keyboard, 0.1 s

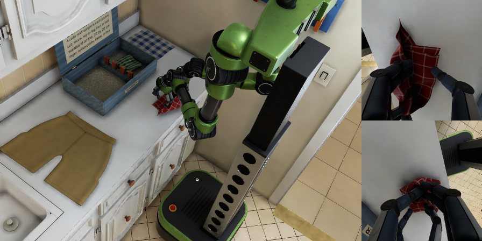R 221 1469 1415, -1 100 -4, 64 -2 -77, 0, tips 0 -5 142, 12 6 144, -12 6 145. L 136 1502 1368, 6 100 2, -74 4 67, 37, tips 0 28 145, 12 -26 147, -12 -27 147. Base. Camera 1539, 12 77 63, 99 -15 0

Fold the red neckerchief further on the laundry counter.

R> d1 L> a1 f1
